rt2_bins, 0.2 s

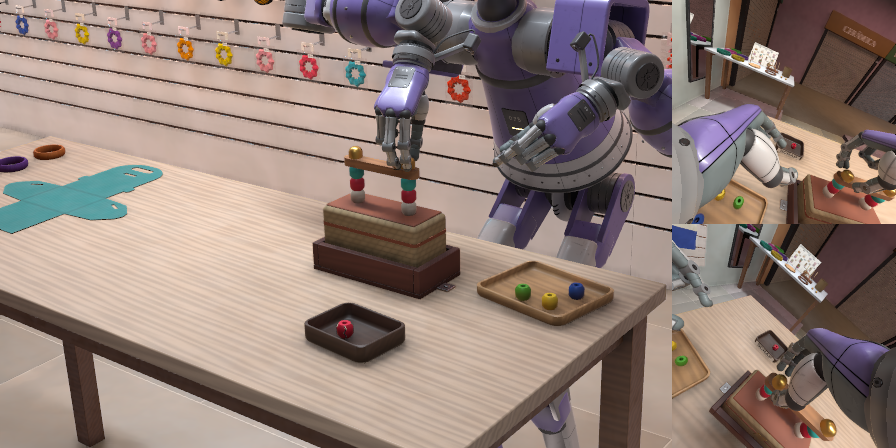R 543 108 204, 0 0 -100, 98 20 0, 30, tips 15 24 124, 24 69 125, 6 69 125, -10 41 66. L 512 261 226, 30 -76 -57, -93 -37 0, 22, tips 15 -21 124, 15 -73 125, 6 -43 74, -10 -40 66. Base. Camera 1856 1077 736, -71 -60 -36, -63 77 -5

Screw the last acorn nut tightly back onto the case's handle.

0 128 128 127 127 127 192 175 128 128 128 128 128 128 128 128 128 128 128 128 128 128 128 128 128 128 197 128 128 128 128 128 128 128 128 128 128 128 128 128 128 128
